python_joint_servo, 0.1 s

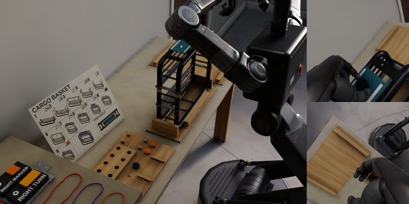R joints 136 72 -102 115 -76 97 37, 431 -349 391, 79 8 -61, -61 -6 -79, 41, tips 15 19 124, 24 75 125, 6 75 125, -10 40 66, -21 39 60. L joints 131 19 -91 110 89 -81 80, 403 -32 408, 0 0 -100, -97 24 0, 16, tips 25 -26 124, 15 -69 125, 7 -45 63, -10 -43 56, -22 -42 50. Torso joints 243. Base. Camera -311 1408 1180, 44 -67 -60, -83 -55 0
right.servo_j([2.381, 1.256, -1.785, 1.999, -1.330, 1.700, 0.652])
right.gripper.move(0.041)
right.move_thumb(0.015, 0.019, 0.124)
right.move_index(0.024, 0.075, 0.125)
right.move_middle(0.006, 0.075, 0.125)
right.move_ring(-0.010, 0.040, 0.066)
right.move_little(-0.021, 0.039, 0.060)
left.servo_j([2.286, 0.335, -1.583, 1.925, 1.556, -1.415, 1.398])
left.gripper.move(0.016)
left.move_thumb(0.025, -0.026, 0.124)
left.move_index(0.015, -0.069, 0.125)
left.move_middle(0.007, -0.045, 0.063)
left.move_ring(-0.010, -0.043, 0.056)
left.move_little(-0.022, -0.042, 0.050)
torso.move(0.243)
base.move(0.000, 0.000, 0.000)

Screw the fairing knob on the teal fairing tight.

right.gripper.move(0.042)
right.move_thumb(0.015, 0.018, 0.125)
right.move_index(0.024, 0.075, 0.126)
right.move_middle(0.006, 0.076, 0.125)
right.move_ring(-0.010, 0.041, 0.066)
left.servo_j([2.285, 0.336, -1.583, 1.926, 1.556, -1.414, 1.398])
left.gripper.move(0.030)
left.move_thumb(0.018, -0.015, 0.124)
left.move_index(0.016, -0.079, 0.125)
left.move_middle(0.007, -0.043, 0.069)
left.move_ring(-0.010, -0.042, 0.060)
left.move_little(-0.022, -0.041, 0.053)
